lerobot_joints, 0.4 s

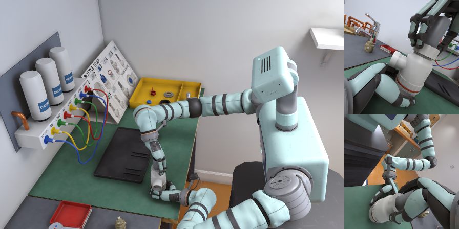R joints 76 29 -40 84 -121 114 86, 486 -6 121, 0 -1 -100, -51 86 -1, 46, tips 9 7 104, 19 64 105, 4 67 106. L joints 73 38 -101 117 125 99 -22, 487 -3 17, 53 -78 -32, -83 -56 0, 54, tips 14 -7 104, 18 -74 106, 3 -74 106. Torso joints 182. Base. Camera 343 818 991, 9 -80 -60, -99 -11 0
{"right_j1.pos": 75.5, "right_j2.pos": 29.1, "right_j3.pos": -39.9, "right_j4.pos": 83.9, "right_j5.pos": -121.2, "right_j6.pos": 114.1, "right_j7.pos": 86.2, "right_grip.pos": 57, "right_thumb_x.pos": 8.8, "right_thumb_y.pos": 7.0, "right_thumb_z.pos": 104.3, "right_index_x.pos": 19.0, "right_index_y.pos": 63.9, "right_index_z.pos": 105.4, "right_middle_x.pos": 4.2, "right_middle_y.pos": 67.0, "right_middle_z.pos": 105.8, "left_j1.pos": 73.1, "left_j2.pos": 38.1, "left_j3.pos": -100.5, "left_j4.pos": 117.3, "left_j5.pos": 125.1, "left_j6.pos": 99.1, "left_j7.pos": -21.6, "left_grip.pos": 67, "left_thumb_x.pos": 14.0, "left_thumb_y.pos": -7.1, "left_thumb_z.pos": 104.3, "left_index_x.pos": 17.6, "left_index_y.pos": -73.7, "left_index_z.pos": 105.5, "left_middle_x.pos": 3.0, "left_middle_y.pos": -73.7, "left_middle_z.pos": 105.7, "t1.pos": 182.4, "forward.pos": 0.0, "left.pos": 0.0, "turn_left.pos": 0.0}

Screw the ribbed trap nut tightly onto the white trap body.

{"right_j1.pos": 79.0, "right_j2.pos": 29.9, "right_j3.pos": -39.1, "right_j4.pos": 83.7, "right_j5.pos": -119.8, "right_j6.pos": 116.3, "right_j7.pos": 87.3, "right_grip.pos": 84, "right_thumb_x.pos": 11.4, "right_thumb_y.pos": -1.3, "right_thumb_z.pos": 104.3, "right_index_x.pos": 18.0, "right_index_y.pos": 78.7, "right_index_z.pos": 105.5, "right_middle_x.pos": 4.2, "right_middle_y.pos": 79.4, "right_middle_z.pos": 105.8, "left_j1.pos": 72.3, "left_j2.pos": 42.4, "left_j3.pos": -101.3, "left_j4.pos": 123.1, "left_j5.pos": 122.1, "left_j6.pos": 101.6, "left_j7.pos": -23.3, "left_grip.pos": 100, "left_thumb_x.pos": 13.0, "left_thumb_y.pos": 7.4, "left_thumb_z.pos": 104.4, "left_index_x.pos": 17.6, "left_index_y.pos": -88.7, "left_index_z.pos": 104.6, "left_middle_x.pos": 3.0, "left_middle_y.pos": -88.7, "left_middle_z.pos": 105.7, "t1.pos": 182.4, "forward.pos": -0.1, "left.pos": 0.0, "turn_left.pos": 0.0}
